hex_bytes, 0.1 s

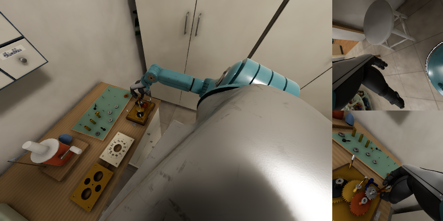R -173 534 464, -6 100 -2, -94 -4 35, 19, tips 15 30 124, 24 64 125, 6 65 125. L -203 752 -303, 58 77 -27, 81 -51 28, 96, tips 15 12 123, 21 -106 124, 4 -106 125. Base. Camera 1363, 0 83 56, 100 0 0

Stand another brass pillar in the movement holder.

800800800800800800C5D800800800800800800800800800800800800800800800000800800800800800800800800800800800800
